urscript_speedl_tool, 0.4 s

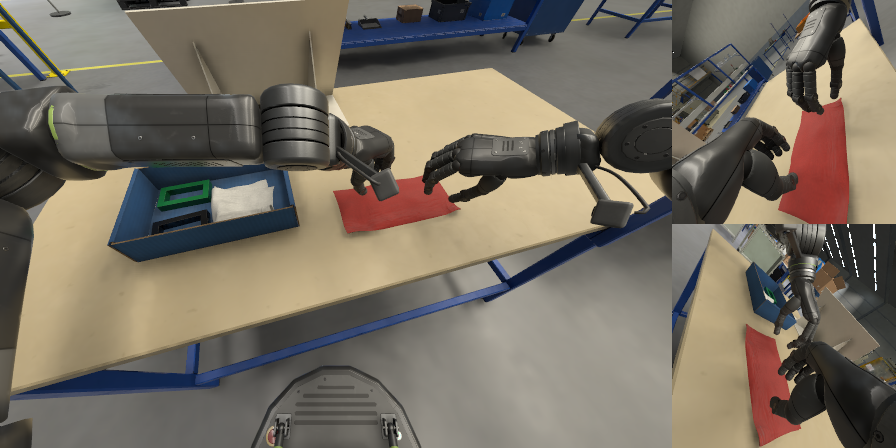R 196 303 284, -21 95 24, -91 -28 29, 34, tips 15 23 124, 21 71 125, 4 71 126, -12 72 121, -27 74 109. L 67 300 311, 14 97 20, -67 24 -70, 34, tips 15 -23 124, 21 -71 126, 4 -71 125, -12 -72 122, -27 -74 109. Base. Head 0 39. Camera 373, 0 82 57, 100 0 0

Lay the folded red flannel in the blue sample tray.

speedl(in_tool([0.019, 0.039, 0.026, 0.12, 0.09, -0.47]), a=5) # right
rq_move(157) # right
set_thumb([-0.001, -0.006, 0.000]) # right
set_index([0.000, 0.003, 0.000]) # right
set_middle([0.000, 0.006, 0.000]) # right
set_ring([0.000, 0.004, 0.000]) # right
set_little([0.000, 0.003, 0.000]) # right
speedl(in_tool([-0.010, -0.059, 0.027, -0.18, 0.15, 0.43]), a=5) # left
rq_move(158) # left
set_thumb([0.000, 0.003, 0.000]) # left
set_index([0.000, -0.003, 0.000]) # left
set_middle([0.000, -0.002, 0.000]) # left
set_ring([0.000, -0.003, 0.000]) # left
set_little([0.000, -0.006, 0.000]) # left
set_base([0.000, 0.000, 0.000])
set_head([0.00, 0.00])
